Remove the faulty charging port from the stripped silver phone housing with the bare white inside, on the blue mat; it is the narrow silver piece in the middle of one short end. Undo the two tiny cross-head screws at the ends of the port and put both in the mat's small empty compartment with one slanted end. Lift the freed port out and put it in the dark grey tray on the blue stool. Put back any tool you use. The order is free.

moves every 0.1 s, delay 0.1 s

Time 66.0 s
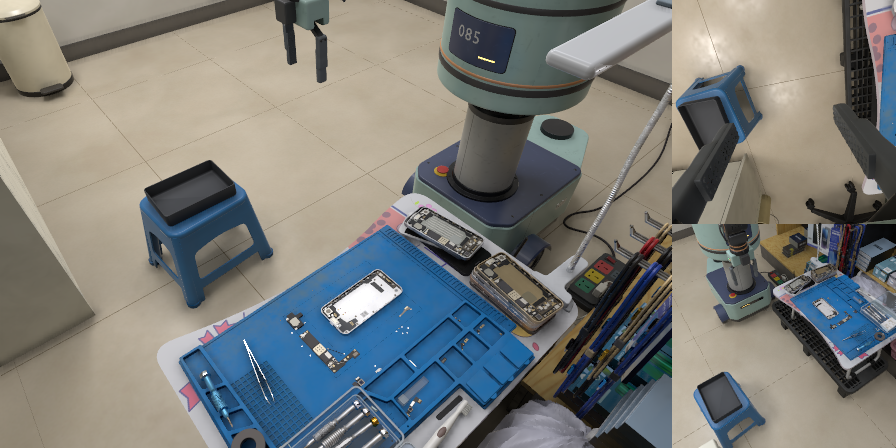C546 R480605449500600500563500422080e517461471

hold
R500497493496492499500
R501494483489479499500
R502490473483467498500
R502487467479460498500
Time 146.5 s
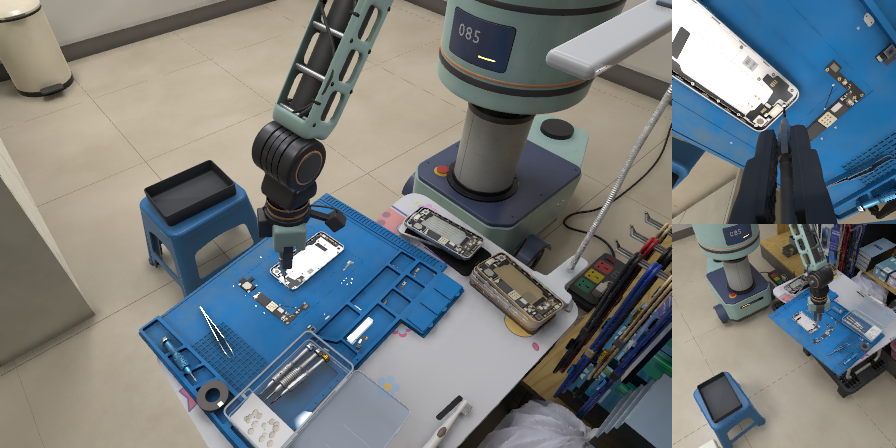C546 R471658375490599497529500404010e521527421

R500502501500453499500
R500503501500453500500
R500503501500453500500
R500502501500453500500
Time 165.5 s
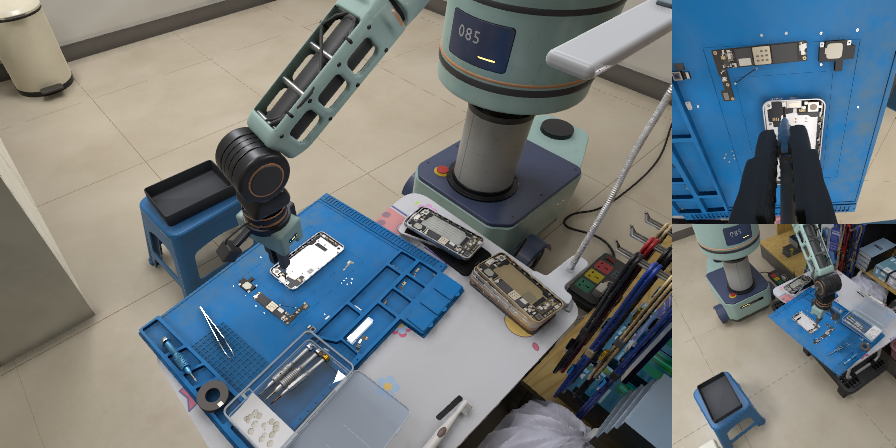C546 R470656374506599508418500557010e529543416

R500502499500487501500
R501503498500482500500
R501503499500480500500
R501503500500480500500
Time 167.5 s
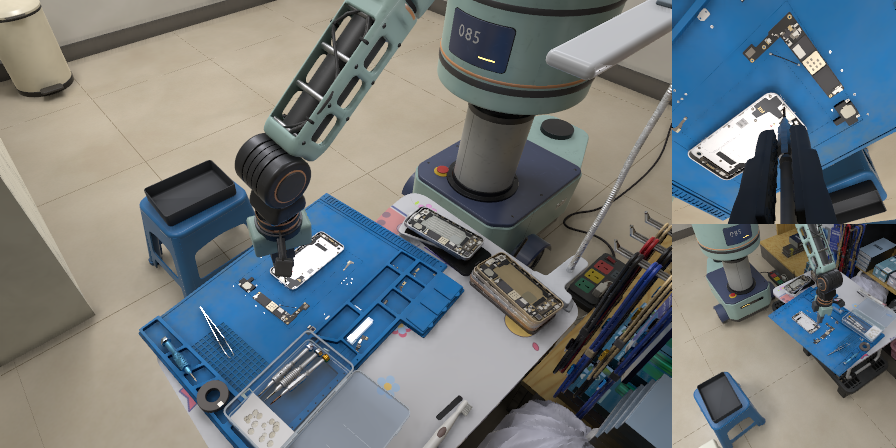C546 R471658374495599509410500456010e530538414

R502501502500463500500
R501501502500462499500
R501501502500462499500
R501501502500461499500
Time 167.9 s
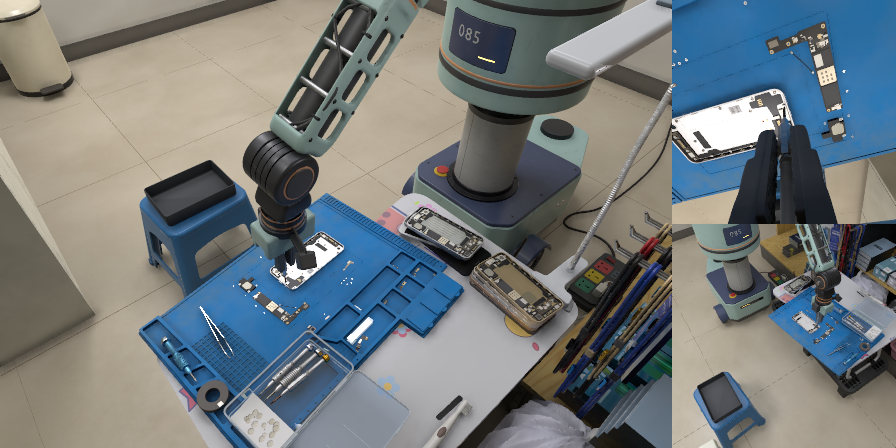C546 R471658374493599507431500428010e530534414

R501501502500460500500
R501501502500459500500
R501501502500459500500
R501501502500459500500
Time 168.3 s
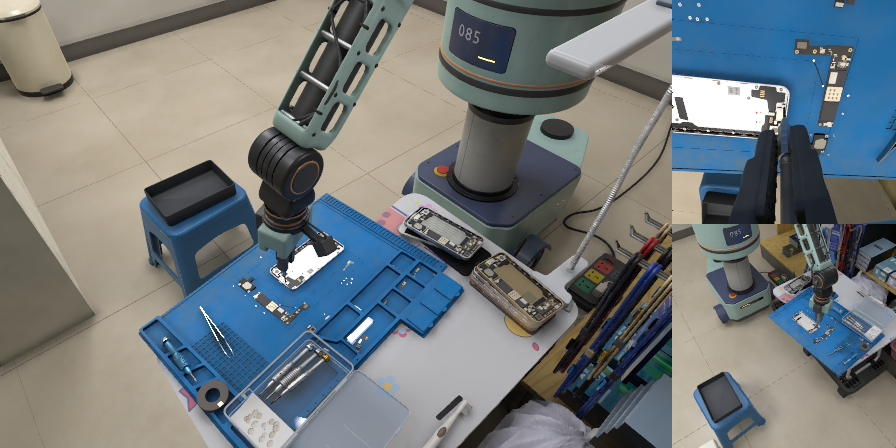C546 R471658374490600503471500404010e527530416

R501501502500459500500
R501501502500459500500
R500501502500460500500
R500501501501470500500
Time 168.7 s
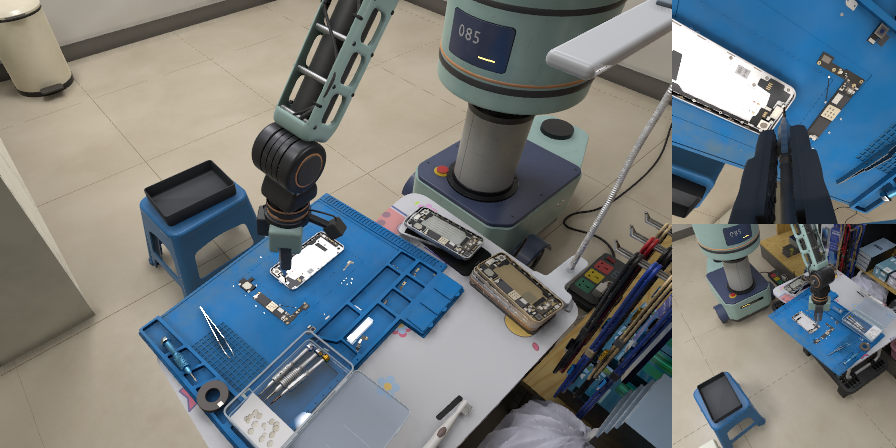C546 R472658375490599499508500400010e524527419

hold
hold
hold
hold
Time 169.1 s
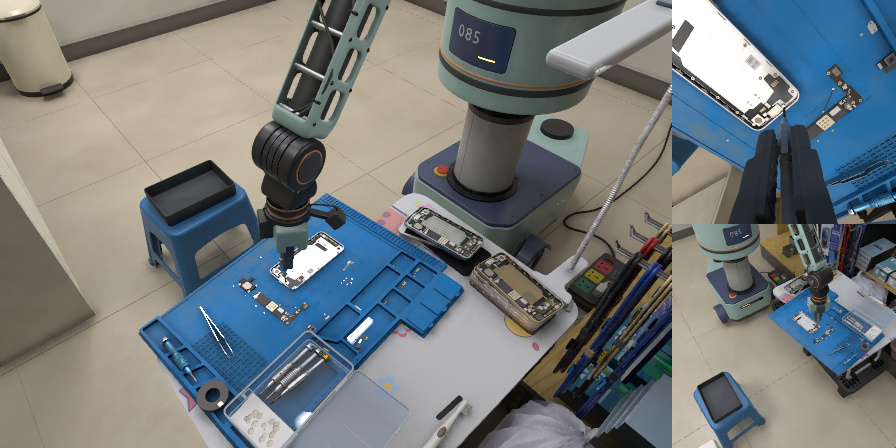C546 R472658375490599498524501403010e522527420

hold
R500502501500487499500
R500502502500473499500
R499502502500461499500
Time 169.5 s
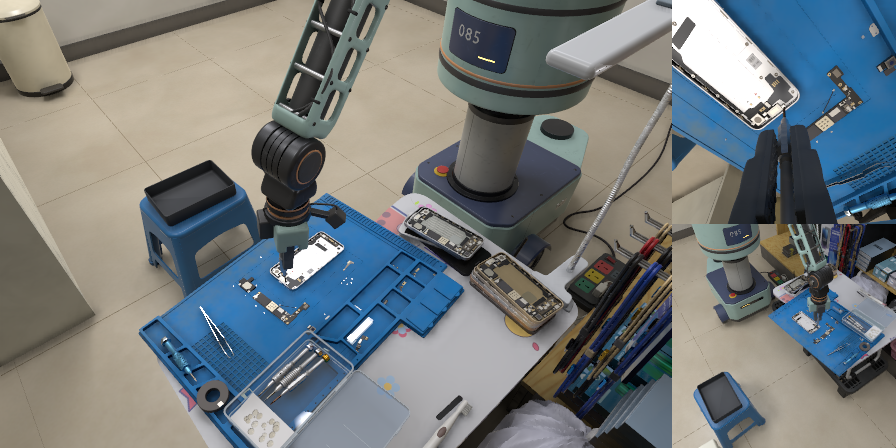C546 R471658375491600497534501406010e521527421

R499502502500455500500
R499502502500453500500
R499502502500453500500
R499502502500453500500
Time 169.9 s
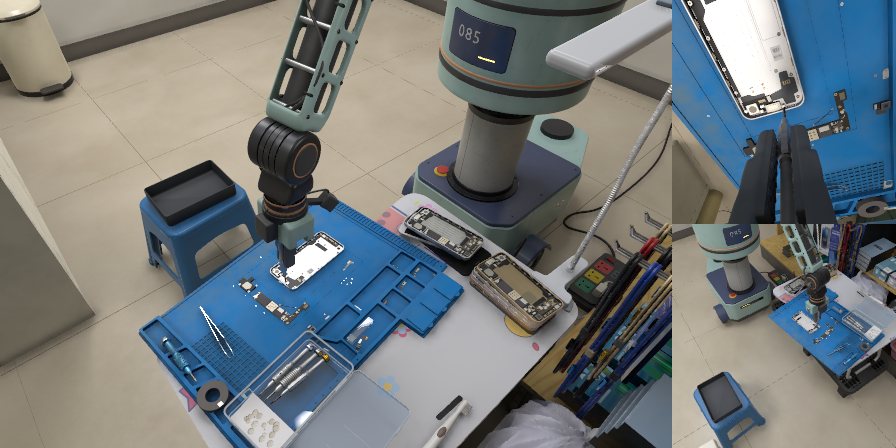C546 R471658375494600493577500436010e516526427

R499502502500453500500
R499502502500452500500
R499502501500452500500
R499502501500452500500
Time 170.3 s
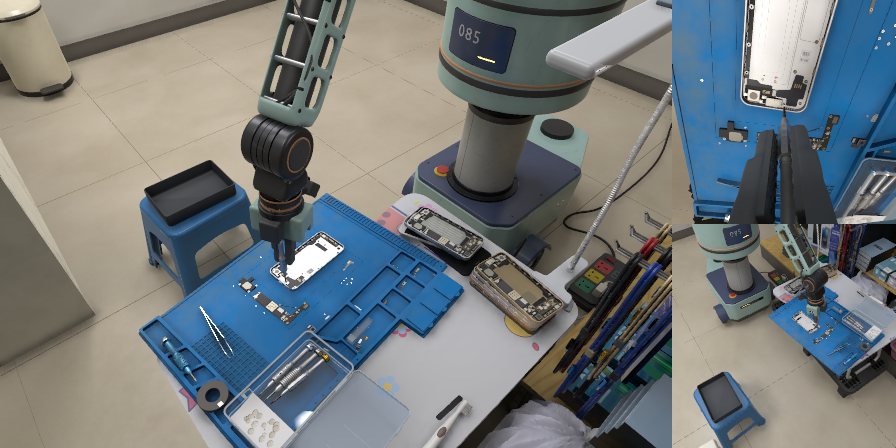C546 R471658375498600490598500481010e510528433

R499502501500453500500
R499502501500453500500
R499502501500455499500
R499502501500466499500
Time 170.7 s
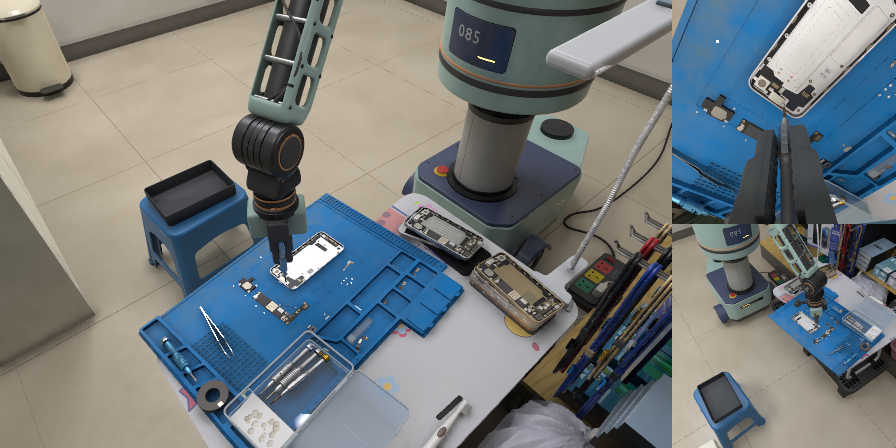C546 R470657376502600490597501523010e507531438

hold
R500502501500491500500
hold
hold
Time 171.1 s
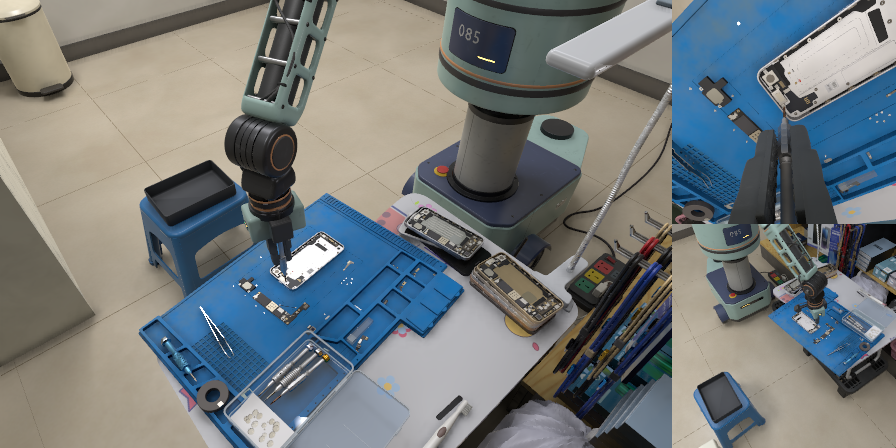C546 R470658376504599491592500540010e506533439

hold
R500502500501487500500
R499502500501474500500
R499502500501462500500
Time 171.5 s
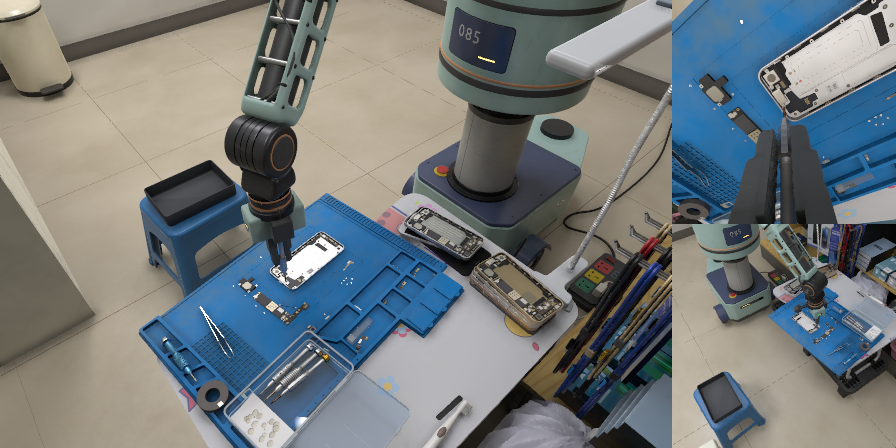C546 R470657375505600492587500549010e506534439

R499502500500457500500
R499502500500455500500
R499502499500454500500
R500502499500454500500
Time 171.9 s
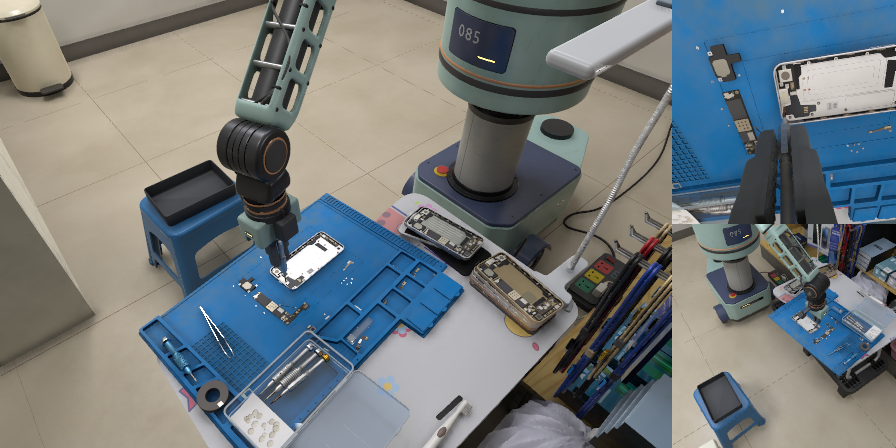C546 R470658375508600495556500583010e505539440

R500502499500454500500
R500502499500454500500
R500502499500454500500
R500502499500454500500
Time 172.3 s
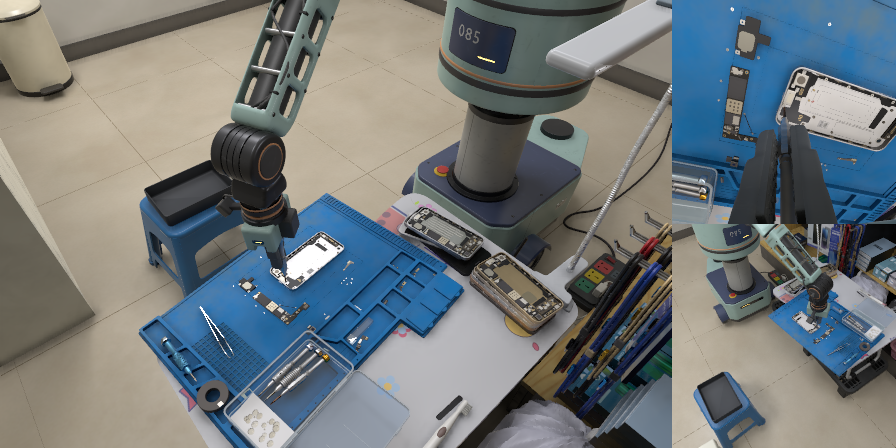C546 R470657375509600499511500599010e507543440

R500502499500454500500
R501502499500454500500
R501502499500453500500
R501502499500453500500
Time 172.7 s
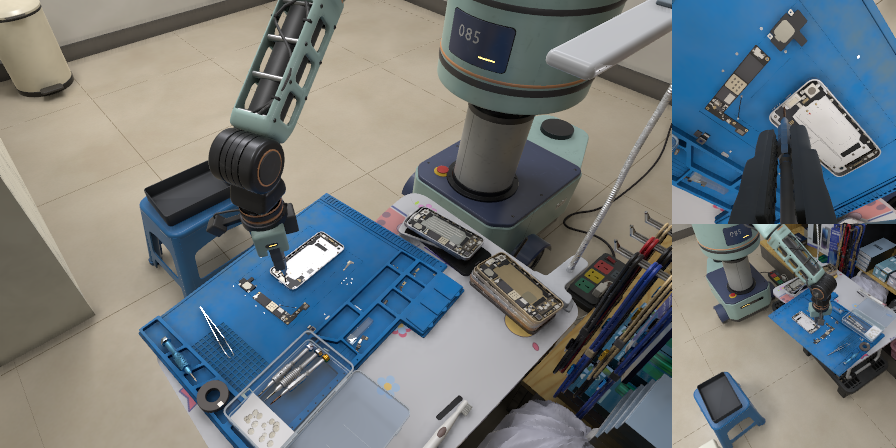C546 R470657374508600504458500591010e508546438

R501502500500456500500
R501502500500467500500
hold
hold
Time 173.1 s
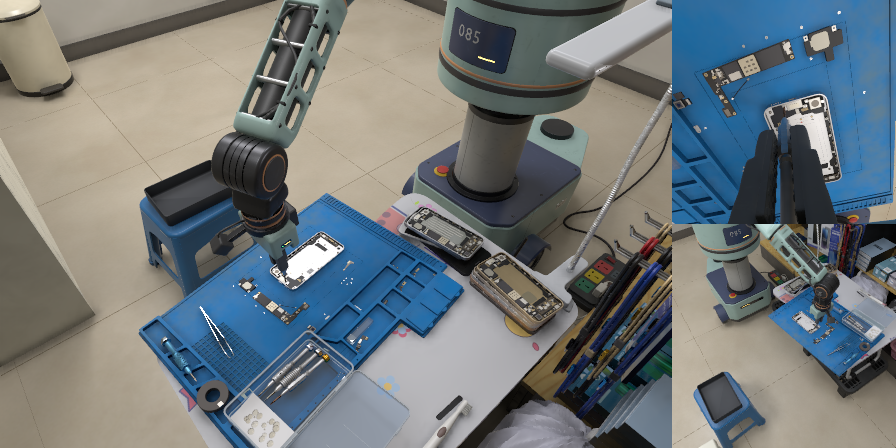C546 R470657374507600506430500572010e509547437

hold
hold
hold
R501498501
R501495501
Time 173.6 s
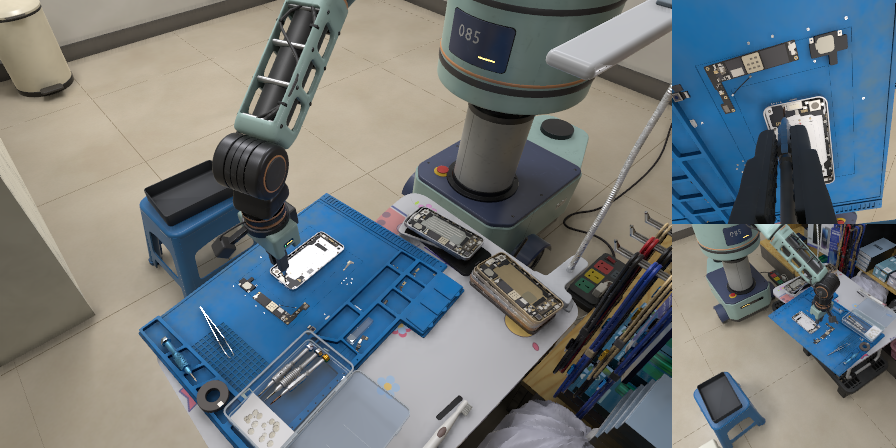C546 R470657374507600507429500571010e509547437

hold
R500495501500504500500
R500497501500523500500
R499498501500545500500e495498506
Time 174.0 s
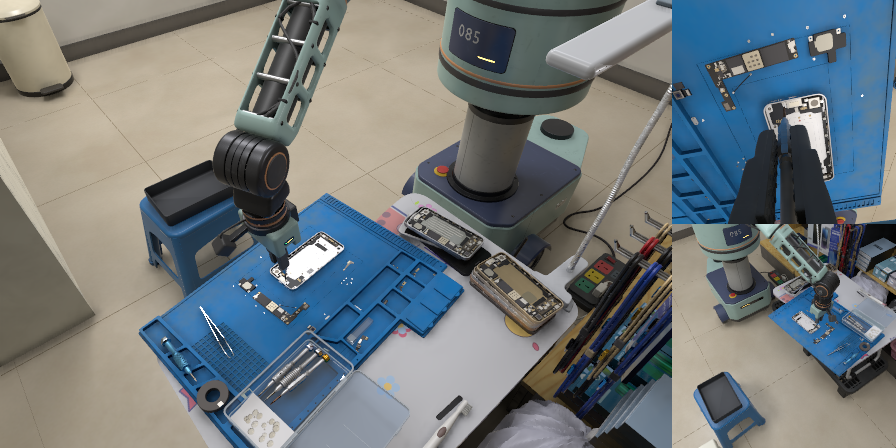C546 R470656374507600507431500572010e509545437

R499499502500563500500
R499499502500572500500
R500499502500576499500
R500499502500577500500
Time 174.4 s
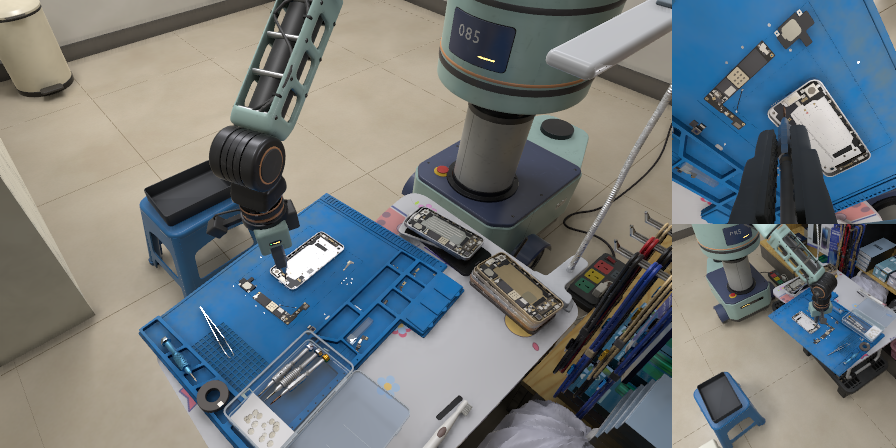C546 R470656375509600501495500600010e507543440

R501500503500578500500
R501499502500578500500
R502499502499578500500
R502499502499578500500
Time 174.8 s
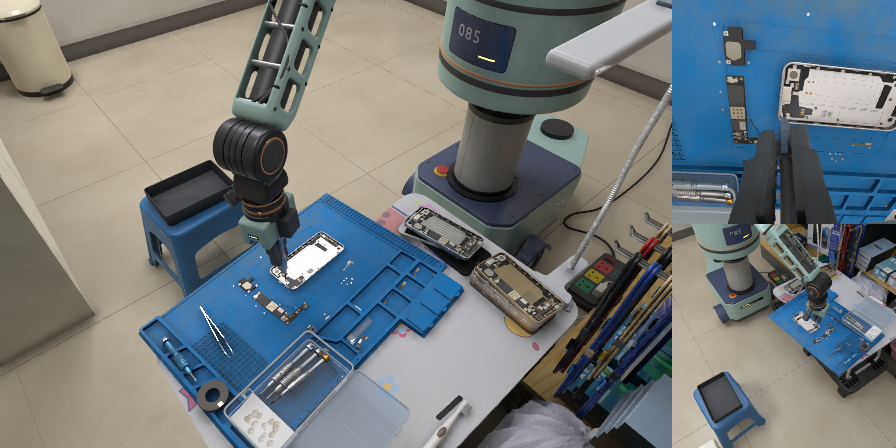C546 R470656375507600494561500579010e505536440

R502499502500578500500
R502499501500578500500
R502499500500578500500
R502499500500578500500
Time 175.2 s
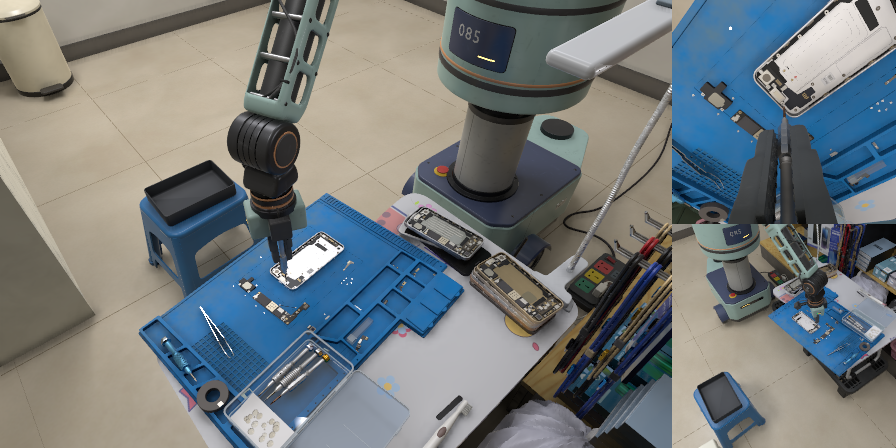C546 R471656375501600491600500510010e508528435

R502499500500578500500
R501499499500578500500
R501499499500578501500
R501499498500578501500
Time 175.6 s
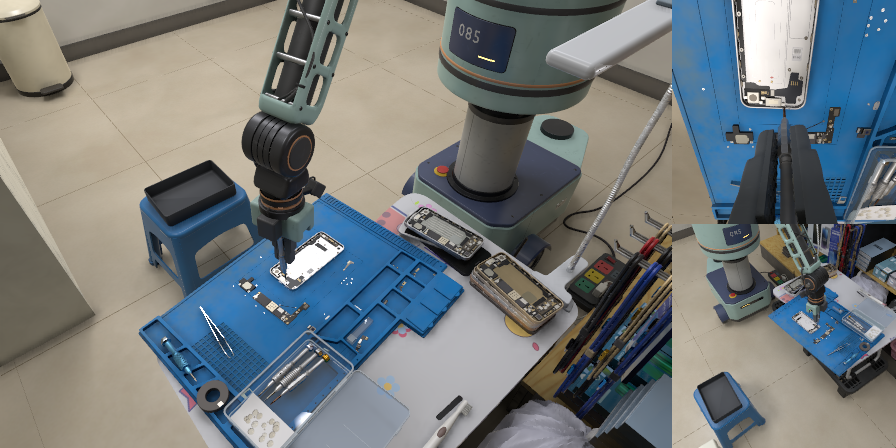C546 R471656375493600494568500427010e516525426

R500498497500578501500
R500499497500578501500
R500499497500578501500
R500499497500578501500
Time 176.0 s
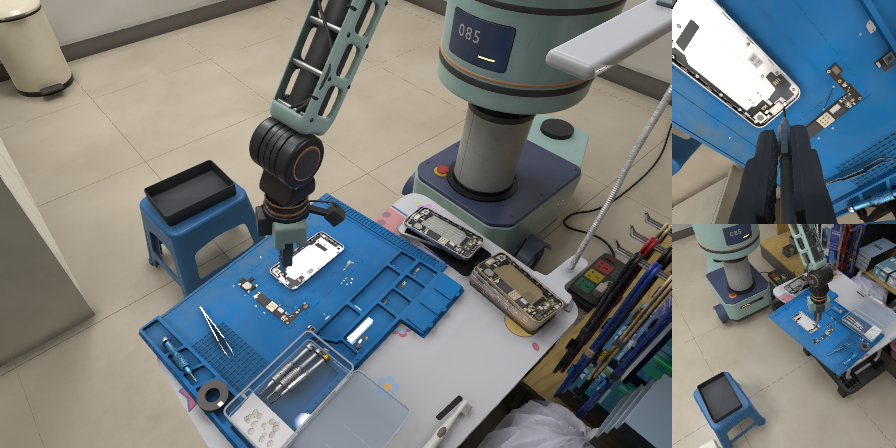C546 R471656375490600500503501400010e525528417

R499499497499577501500
R499499498499577501500
R499500498499577500500
R499499498499578500500
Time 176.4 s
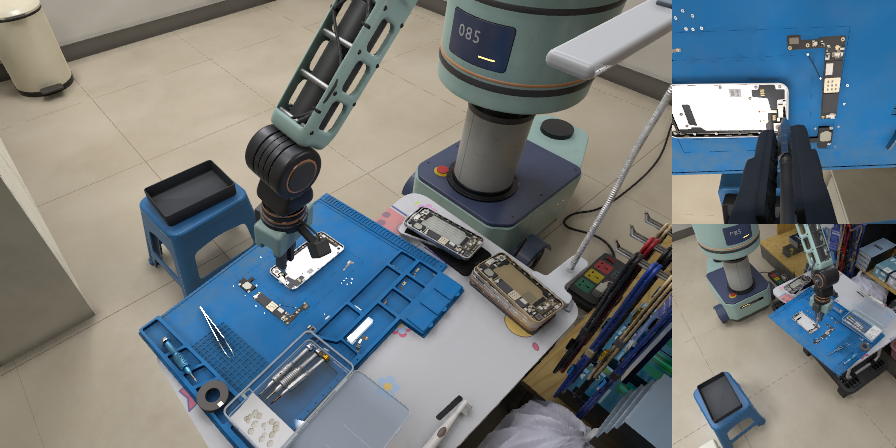C546 R471656374493599507430500429010e531534413

R498500499500578500500
R498500500500578500500
R498500500500578500500
R499500501500574500500
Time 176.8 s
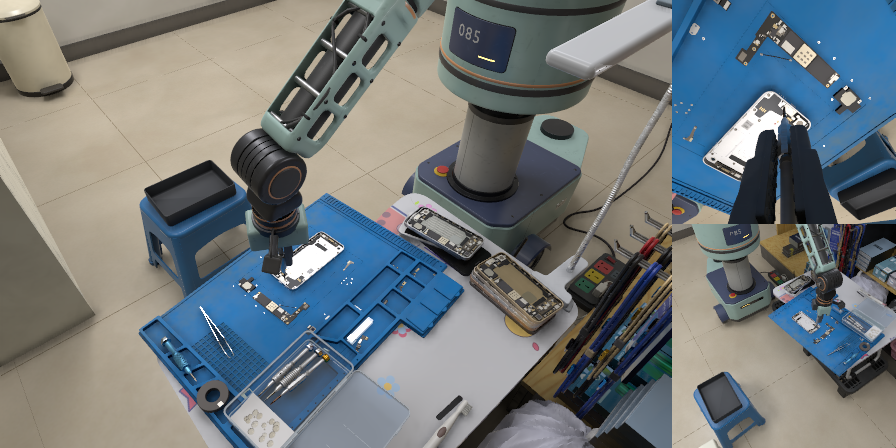C546 R470656374500600510400500502010e531541414

R499499501500555500500
R499499500500533500500
hold
hold
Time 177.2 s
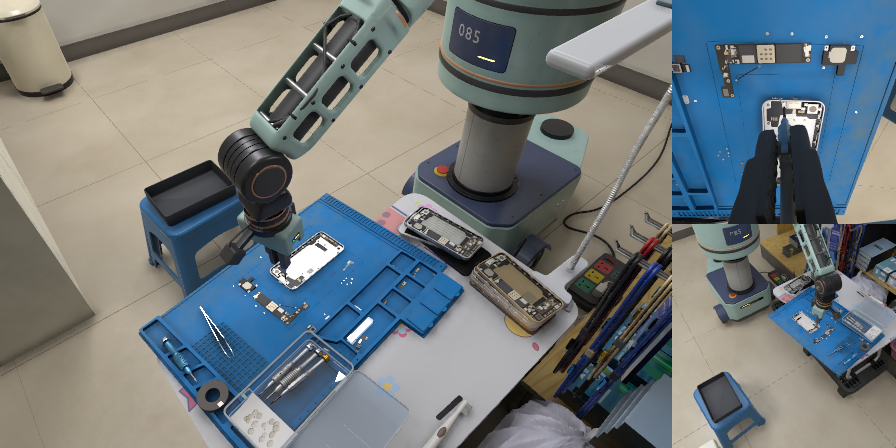C546 R470656374505600508417500556010e530543416

hold
hold
R500501501500493500500
R501502500500487500500
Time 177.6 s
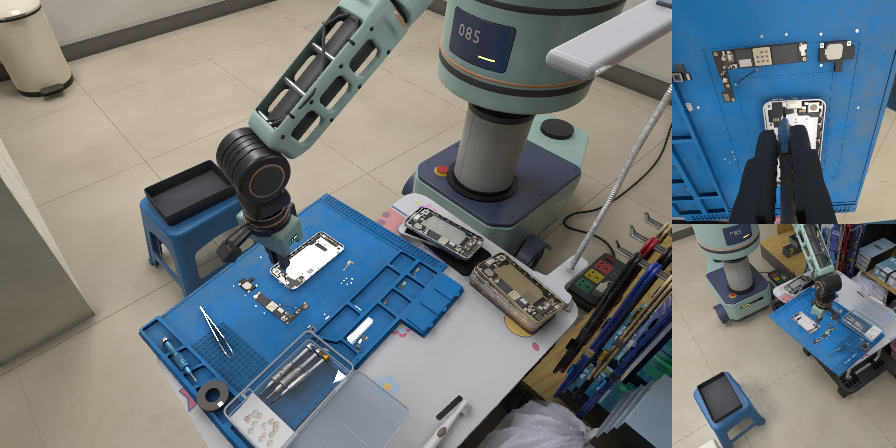C546 R470656374505600508418500557010e530543416

R501503500500482500500
R501503500500480500500
R501503500500480500500
R501503500500480500500
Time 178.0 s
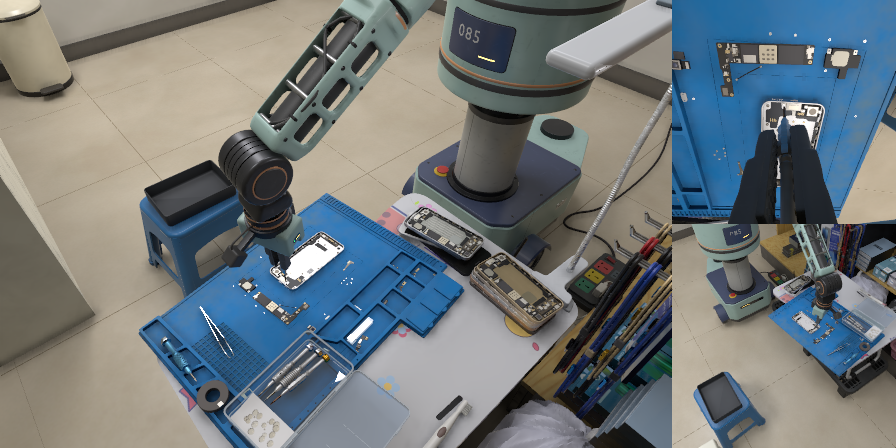C546 R470657374504600509409500542010e530544415

R501502500500479500500
R501502500500477500500
R501502500500471500500
R501501500500466500500
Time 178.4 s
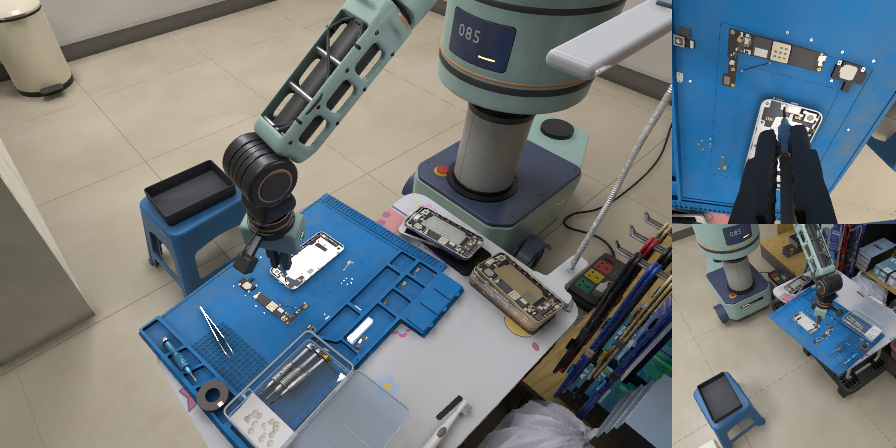C546 R470658374502600510402500521010e530543415

R501501500500471500500
hold
hold
hold
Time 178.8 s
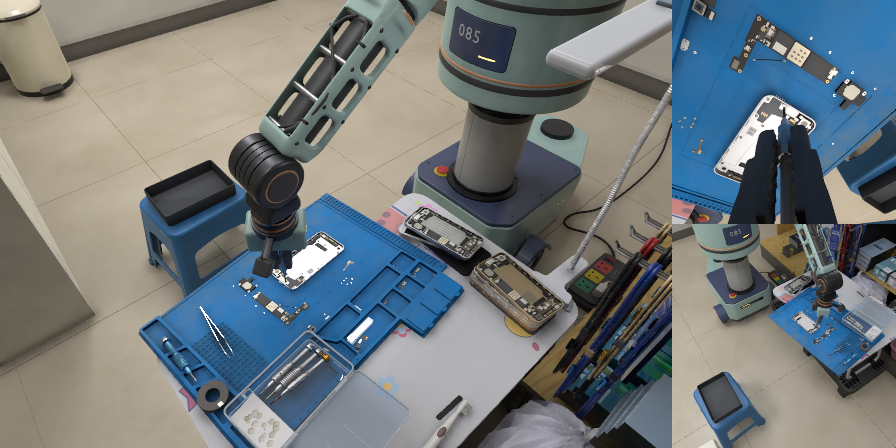C546 R471658374499599510400500493010e531541414

hold
hold
R501501500500488500500
R501501500500475500500
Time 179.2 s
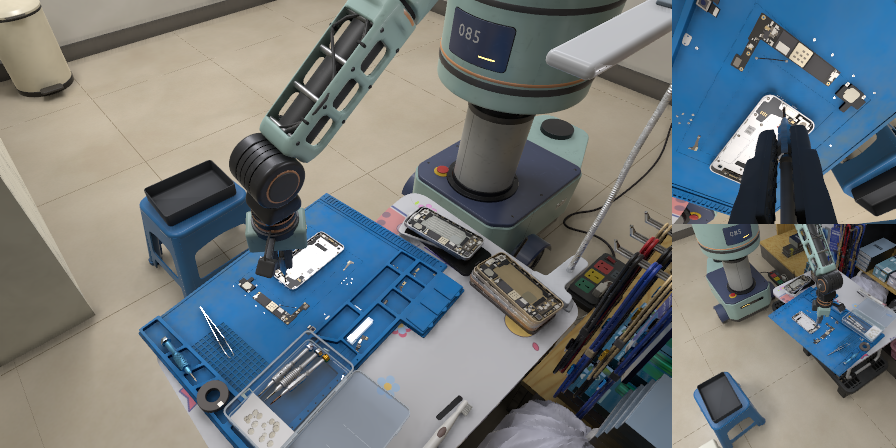C546 R471658374499599510401500487010e531541414

R501501500500464500500
R502501501500459500500
R502501501500458500500
R502501501500457500500
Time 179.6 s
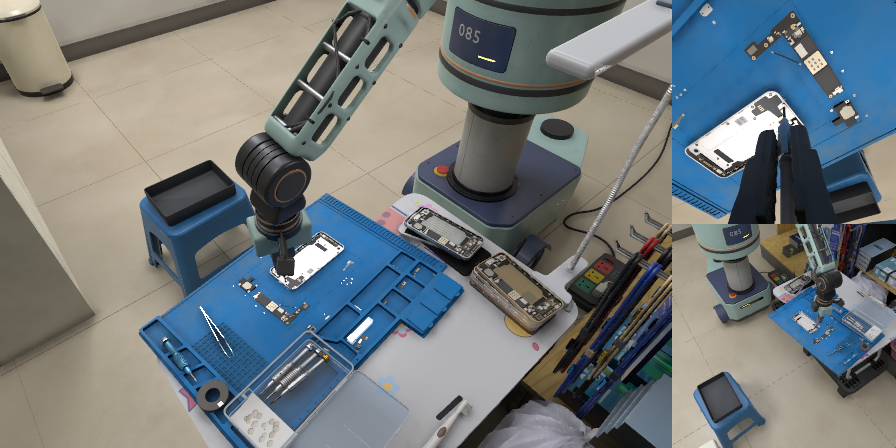C546 R471658374494599509415500448010e531537414

R502501501500457500500
R501501501500457499500
R501501501500457499500
R501501501500458499500
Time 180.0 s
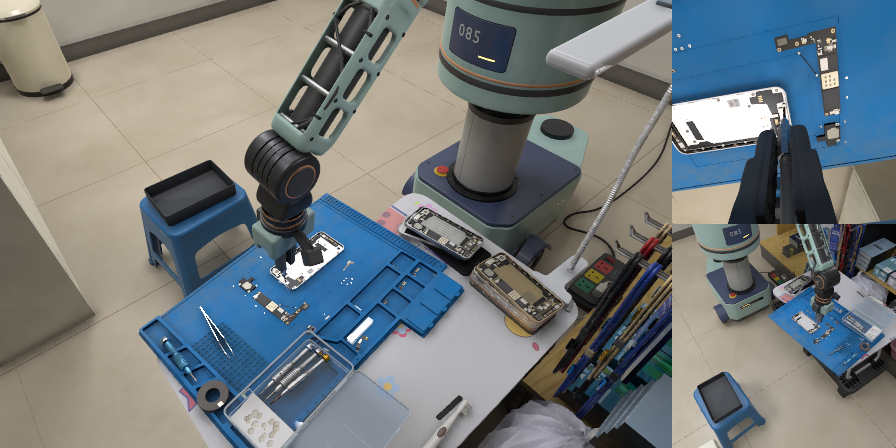C546 R471658374492599506446500416010e530533414

R501501501500458500500
R501501502500457500500
R501501502500457500500
R501501502500459500500
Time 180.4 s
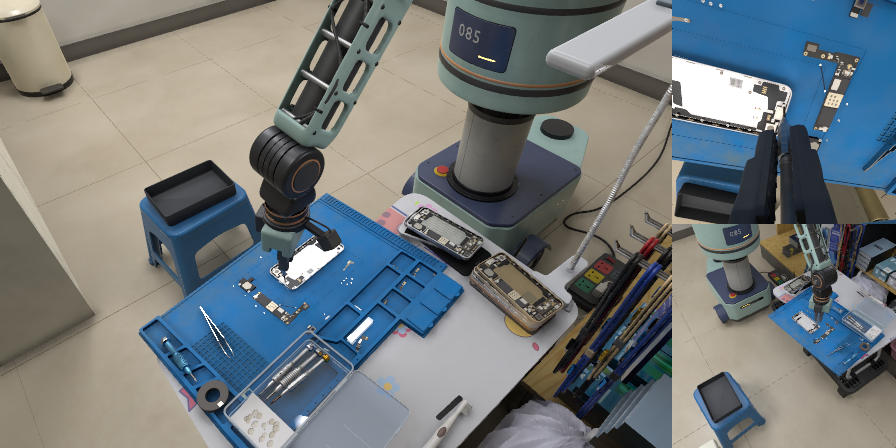C546 R471657374490599501487500401010e527529416

R501501501500470500500
R501501501500482500500
hold
R501501500500497499500
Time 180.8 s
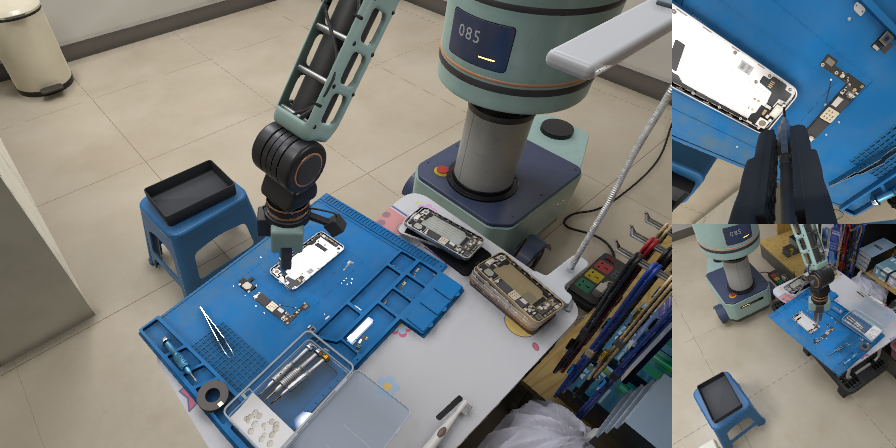C546 R471658375489599499508500400010e525528418

hold
hold
hold
R501501501500489500500
R501501501500477500500
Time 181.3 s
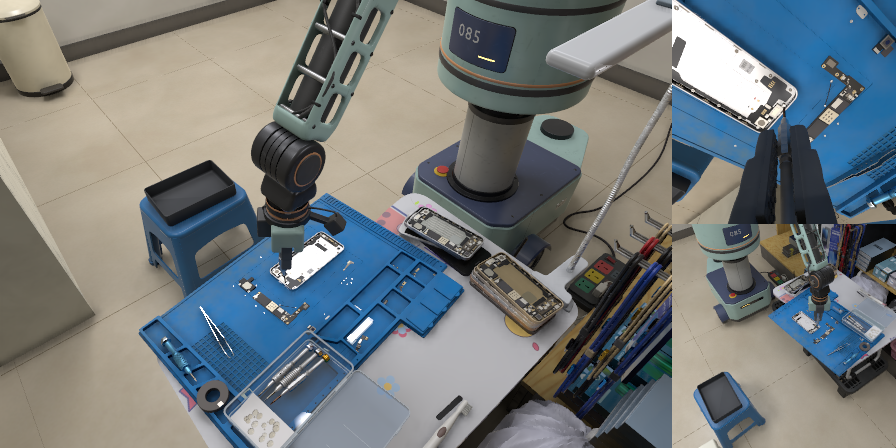C546 R471658375490599499510500401010e524528418

R500501501500467500500
R500502502500463499500
R500502502500460499500
R500502502500459499500
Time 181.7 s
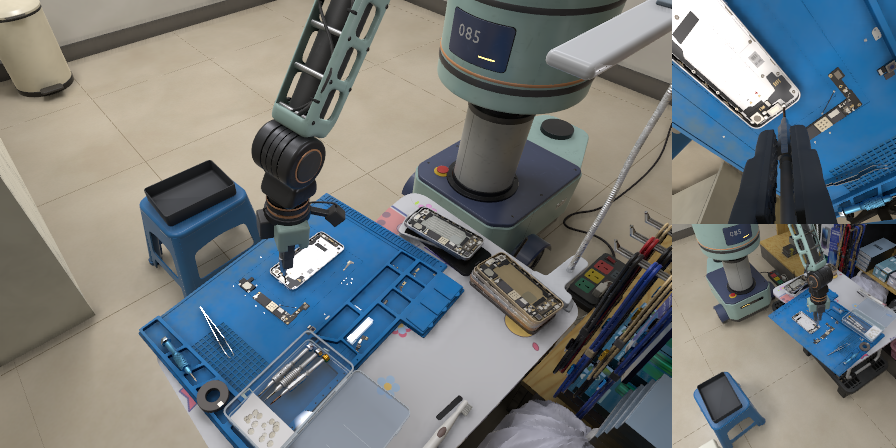C546 R471658375491599496545500411010e520526422

R500502501500458500500
R500502501500458500500
R500502501500457500500
R500502501500457500500
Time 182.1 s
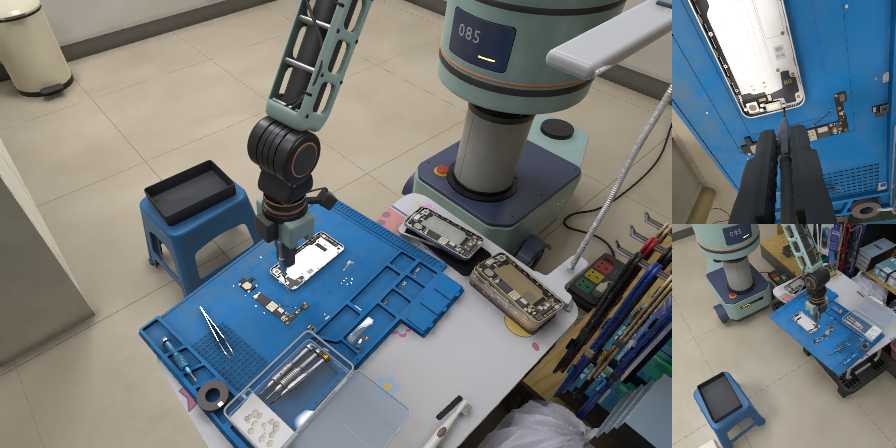C546 R471657375493599493575500434010e515526427

R499502501500457499500
R499502501500457499500e482511522
R499502501500457499500
R499502501500459500500
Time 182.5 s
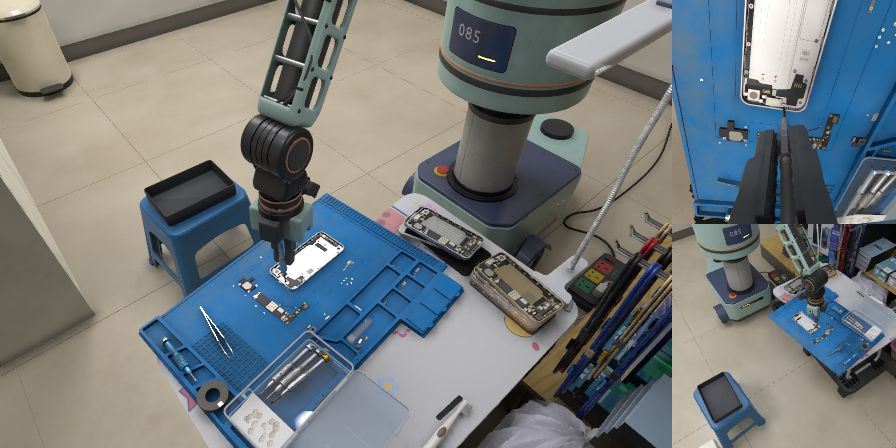C546 R471657375497600491596500473010e510528433

R500502501500470500500
R500502501500482500500
hold
hold
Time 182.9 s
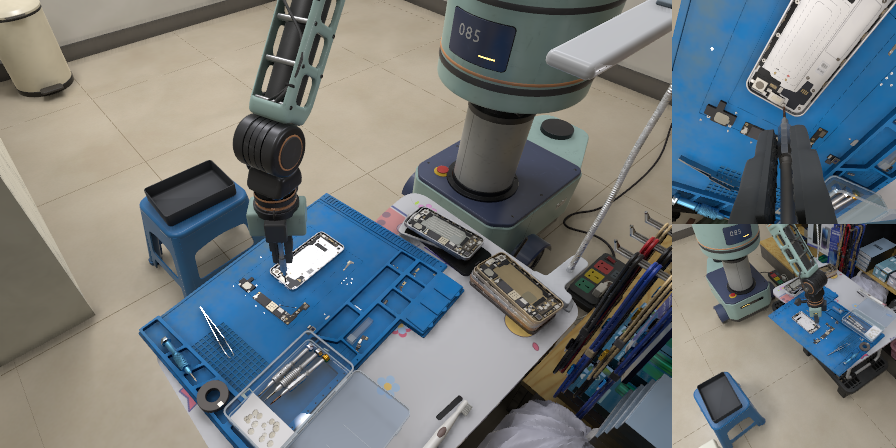C546 R470657375500599490600500504010e508530436

hold
hold
R500502501500486500500
R500502501500472500500
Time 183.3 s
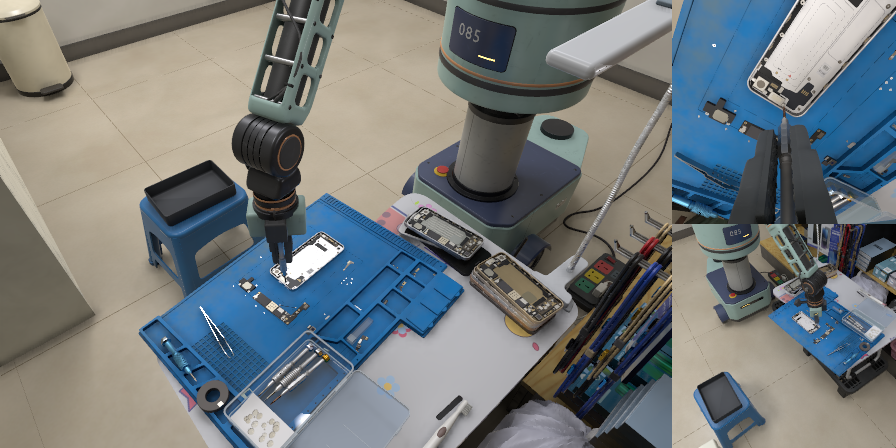C546 R470657375501599490600500507010e508530436

R499502500500460500500
R499502500500455500500
R499502500501453500500
R499502500500452500500
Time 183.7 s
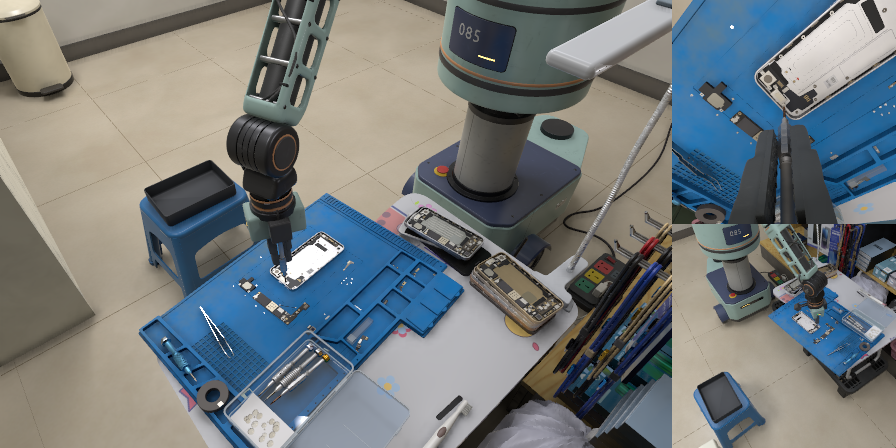C546 R470657375504600491590500543010e506534439

R500502500500452500500
R500502500500452500500
R500502500500452500500
R500502499500452500500
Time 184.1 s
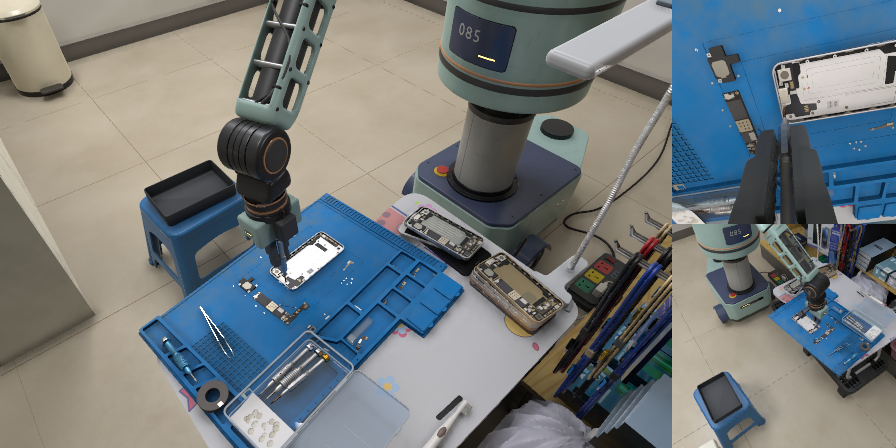C546 R470657375508600495553500585010e506539440

R500502499500451500500
R500502499500451500500
R500502499500451500500
R500502499500452500500
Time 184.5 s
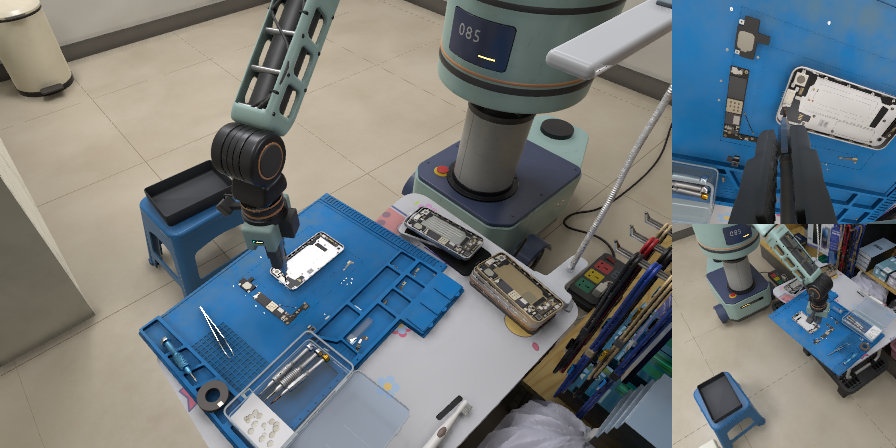C546 R470657375509600499512500599010e507543439

R501502499500452500500
R501501499500454500500
R501498500500465500500
R501495500
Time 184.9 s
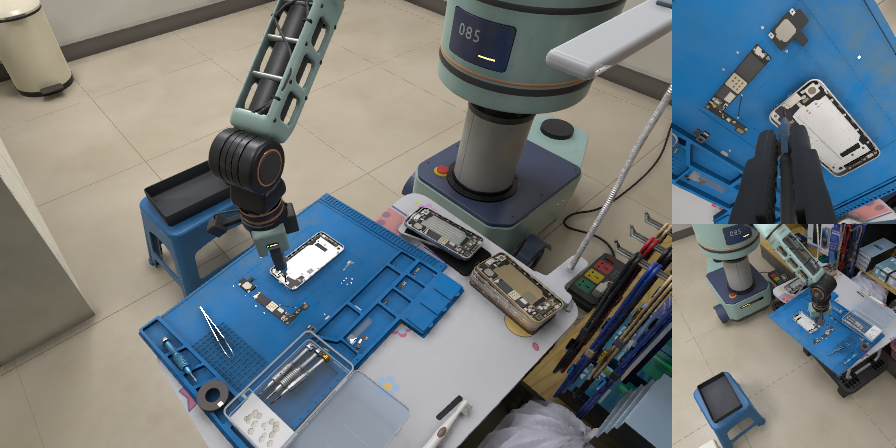C546 R470657374509600503463500593010e509546438

hold
R500495501500501500500
R499498501500522500500
R499499503500545500500e492493508
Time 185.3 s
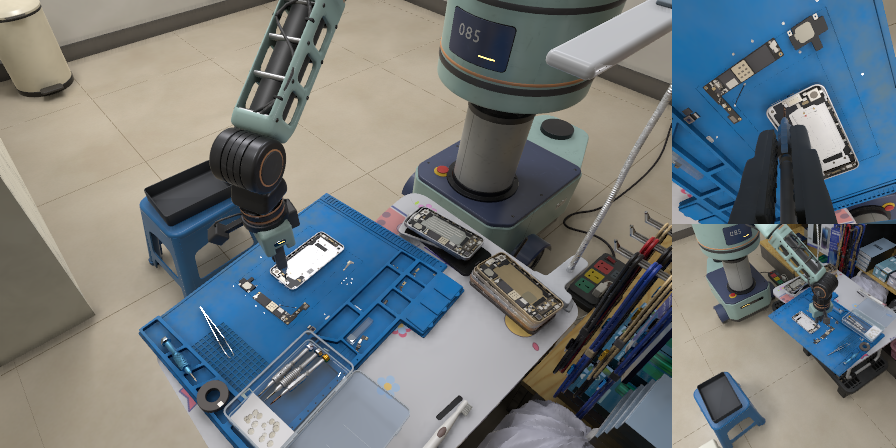C546 R470656374509600504454500589010e508545438

R498499504500564500500
R499499504500574500500
R499499504500578500500
R500499505500579499500
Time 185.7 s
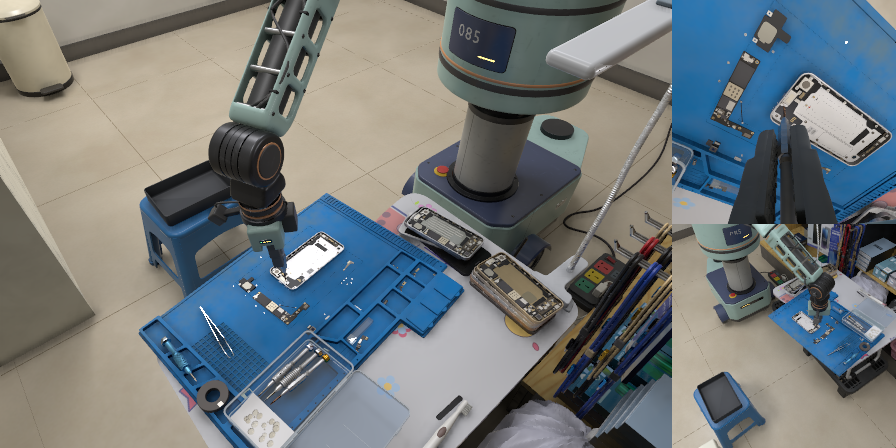C546 R470656375509600498514500599010e505540441

R500499505500579499500
R500499505500579500500
R501499504500580500500
R501499503500580500500
